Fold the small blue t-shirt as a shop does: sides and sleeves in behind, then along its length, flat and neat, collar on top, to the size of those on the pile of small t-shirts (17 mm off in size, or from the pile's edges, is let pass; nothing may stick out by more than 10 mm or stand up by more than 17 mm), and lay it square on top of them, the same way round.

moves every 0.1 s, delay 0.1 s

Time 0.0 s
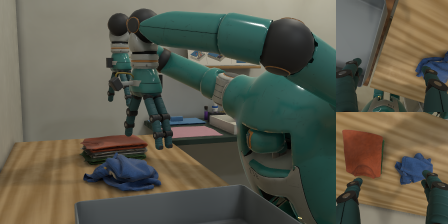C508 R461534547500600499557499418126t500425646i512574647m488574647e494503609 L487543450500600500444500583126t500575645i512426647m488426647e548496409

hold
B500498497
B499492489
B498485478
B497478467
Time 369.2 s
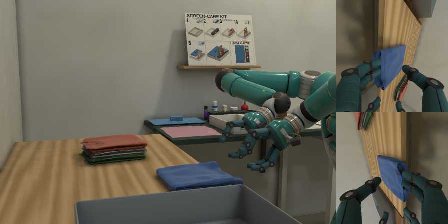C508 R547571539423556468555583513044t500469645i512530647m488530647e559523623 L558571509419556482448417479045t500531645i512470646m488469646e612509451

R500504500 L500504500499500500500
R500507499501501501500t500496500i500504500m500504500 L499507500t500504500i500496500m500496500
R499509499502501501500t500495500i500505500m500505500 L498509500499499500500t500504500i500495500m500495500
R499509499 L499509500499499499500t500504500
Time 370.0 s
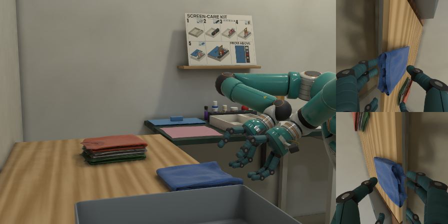C508 R547578538422556471554583515065t500458645i512540647m488540647e558527619 L557578509420556479447417481065t500542645i512460646m488460646e609513454

R499511500t500495500i500505500m500505500 L499511500t500504500i500495500m500495500
R500513500 L499513500t500503500e496505505
R499513500t500497500i500503500 L499514500t500503500i500497500m500497500e496506505
R499514500t500498500i500503500m500503499 L499514500t500503500i500497500m500497500
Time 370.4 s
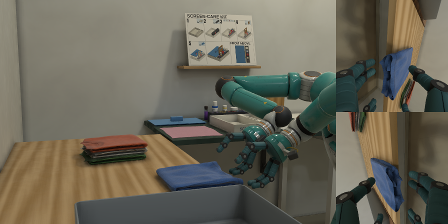C508 R546583538422555472553583515074t500454645i512545647m488545647e558531618 L557583509420555478448417481074t500546645i512455646m488455646e607516455

R499514499t500498500m500502500 L499514499i500498500m500498500
R499512499t500498500i500502500m500503500 L498512499t500502500i500498500m500498500
R498509499 L498509499
R498506499i500501500m500501500 L498506500
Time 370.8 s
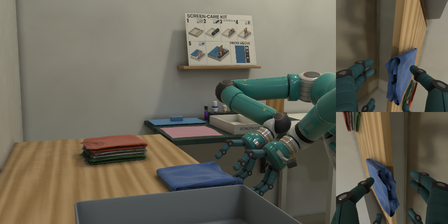C508 R546588538422555472553583515079t500452645i512547647m488548647e558534618 L556588508420556478448417481079t500549645i512453646m488453646e606520456

R495503499 L496503499
R492502498 L492501497
R488500496 L487500496499500500500
R485499495 L484500495
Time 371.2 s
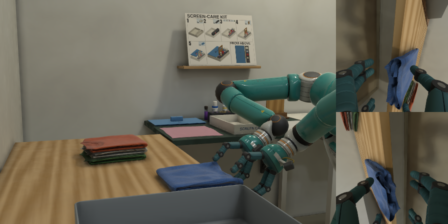C508 R542589537422555472553583515079t500451645i512547647m488548647e558534618 L553589507420555477448417482079t500549645i512453646m488453646e606521455

R483499495 L483499495e501495499
R484500495500500501500 L485499494500500501500e501497500
R487500496 L488499496e501497498
R492500497t500501500 L492500497t500498500i500501500m500501500
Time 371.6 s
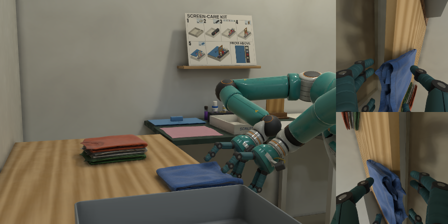C508 R536589535421555472553584515079t500451645i512547647m488548647e558533618 L546589505419555477448416482079t500549645i512453646m488453646e607520455

R496498499500500501500t500505500i500497500m500497500 L496498498500500501500t500495500i500504500m500504500
R499496500t500503500 L499496500t500496500
R501495500499500501500t500502500m500498500 L501495500499500501500t500497500
R501492500499500501500t500507500i500494500m500494500 L501493501499500501500t500491500i500507500m500507500
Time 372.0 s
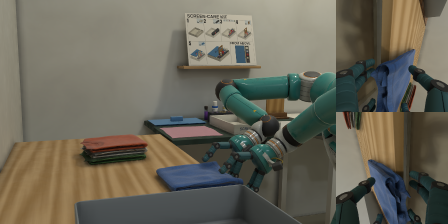C508 R535587535420554472552584515074t500454645i512545647m488546647e558533618 L545587505419554477449416482072t500545645i512456646m488456646e607519455

R502491501t500503500i500496500m500495500 L501491501500500501500t500498500i500502500m500502500
R502490501500500501500i500498500m500498500 L502490500500500502500t500493500i500506500m500507500
R501490500500500502500t500507500i500494500m500494500 L502490500t500498500i500502500m500502500
R501490500t500505500i500495500m500495500e500492499 L502490501t500493500i500505500m500505500
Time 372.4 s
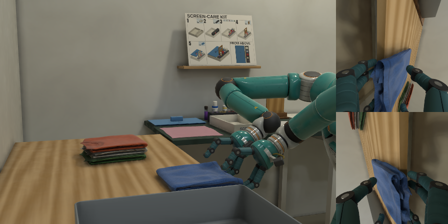C508 R535583535420552471550585514064t500459645i512541647m488541647e558531619 L546583505418552477451415483060t500538645i512461647m488462646e608517454

R502491501499500501500t500501500i500499500m500499500e500492500 L501491501500500501500t500499500i500501500m500501500
R502492501499500501500t500505499i500495499m500495499 L501492501t500494499i500505499m500505499
R501495500500500501500t500502500i500497500m500496500 L501495501499500501500t500499500i500503500m500503500
R500495499500500501500t500505500i500496500m500496500 L501495500t500495500i500504500m500504500
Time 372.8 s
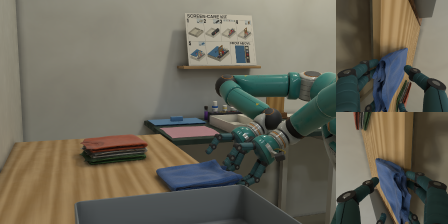C508 R536580535419551471549586514053t500465645i512535646m488535646e558528619 L546580505417551477452414483051t500533645i512465646m488465646e608516454

R500498500500500501500t500510498i500492499m500492499 L500498500500500501500t500502501i500501501m500501501
Rt500499500i500499500m500499500 Lt500502500
Rm500501500
hold
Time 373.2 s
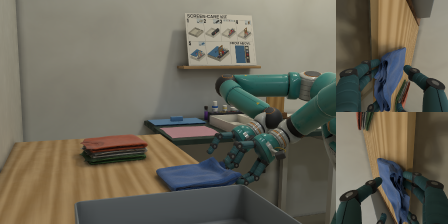C508 R536579535418550471548587514048t500467645i512532646m488532646e558528619 L546579505417550477453413483052t500535645i512466647m488466647e608516454

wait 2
R499501499 L499501499i500501499
R497501498t500504500i500497500m500497500 L497501499t500496499i500504499m500504499
R495501498t500502500i500499500m500499500 L496500498t500498500i500502500m500502500
R495501499t500506500i500496500m500496500 L496500499t500496500i500503500m500504500
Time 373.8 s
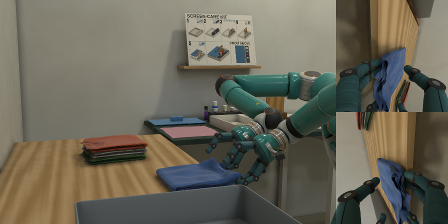C508 R535580535418550471548587514049t500466645i512532646m488532646e558528618 L546580505417550477453413483048t500533645i512468646m488468647e608516454

R495500499t500500501i500500501m500500501 L496500499t500500501i500500501m500499500
R495500498m500500501 L496501499i500501500m500501500e499497503
R495500498t500499500i500499500m500499500 L496501498t500500501e499497503
R496501499 L495500499500500501500t500499500e499500502
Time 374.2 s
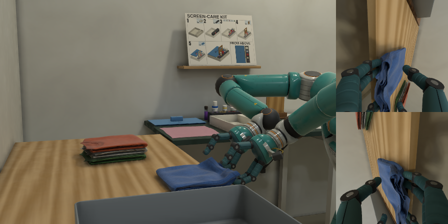C508 R533580534418550471548587514047t500468646i512532647m488532647e558528618 L544580505417550477453413483047t500532646i512469647m488469647e608515454

R496501499499500501500 L496501499
R495498498 L495498499499500501500
R496502499 L496501498
R496501499500500501500 L496500498500500501500
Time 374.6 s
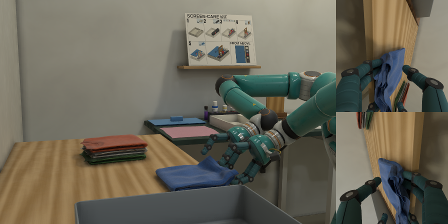C508 R531580533418549471547587513045t500468645i512530647m488530647e558529619 L542580504416549476454413484045t500531646i512469647m488469647e608515455

hold
R499500499
hold
hold
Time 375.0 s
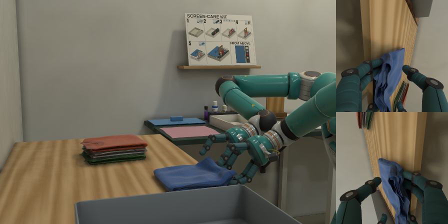C508 R530580533417548471547588513045t500468645i512530647m488530647e558529618 L541580504416548476454413484045t500531646i512469647m488469647e608516454

R500500500
Rt500503500i500497500m500497500 Lt500497500i500503500m500503500
R500501500t500504499m500497499 L500501500t500495499m500503499
Rt500503500i500497500m500497500 L500502500t500497500i500503500m500503500
R501502500t500502500m500498500 Lt500497500m500502500
R501502501t500507499i500495499m500494499 L500502500t500493498i500506499m500506499
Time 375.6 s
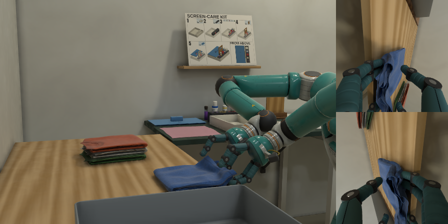C508 R530580533417548471546588513039t500471645i512527647m488527646e558529618 L541580504416548476454413484038t500527645i512472647m488472646e608516454

R501502501t500504500i500495500m500495500 L500502501t500496500i500505500m500505500
Rt500504500 L501502501t500496500i500504500
R501502500t500503501i500496501m500497501 L501502500t500497501i500504501m500503501
R501502500t500504500i500495500m500496500 Lt500496500i500504500m500504500
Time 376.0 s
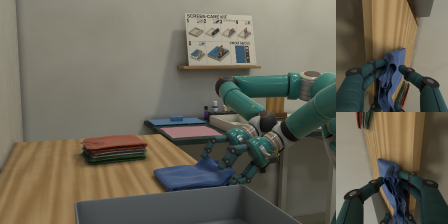C508 R531581533417548471546588513028t500477645i512522647m488523647e558530618 L541581504416548476454413484027t500522645i512477647m488477647e608517454

R501502500t500504500i500495500m500495500 L500502500t500496500i500505500m500505500
R501502500t500505500i500494500m500495500 Lt500496500i500505500m500505500
Ri500495500m500495500 L500502500t500496500i500505500m500505500
R500502500t500504500i500495500m500495500 L500502500t500496500i500505500m500505500
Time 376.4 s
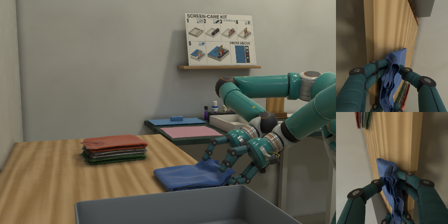C508 R531582533417548471546588513017t500482645i512516647m488517647e558530618 L541582504416548476454413484017t500517645i512483647m488483647e607517455

R500502501t500505500i500495500m500495500 L501502500t500496500i500505500m500505500
R501502501i500494500m500495500 Lt500496500i500505500m500505500
Rt500505500i500494500m500495500 L501501500t500496500i500505500m500505500
R501502500t500505500i500493500m500494500 L500502500t500496501i500506500m500505500
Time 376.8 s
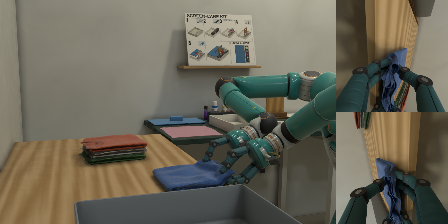C508 R531583534417548471547588513008t500486646i512511647m488512647e558531618 L542582504416548476454413484008t500513645i512488647m488488647e607518455

Rt500506500i500493499m500494500 Lt500495500i500506499m500506499
R500502500t500506499i500492499m500493499 L500502500t500494499i500507499m500506499
Rt500502499i500491499m500492499 Lt500495499i500507499m500506499
Ri500496498m500491498 Lt500498499i500508499m500506499
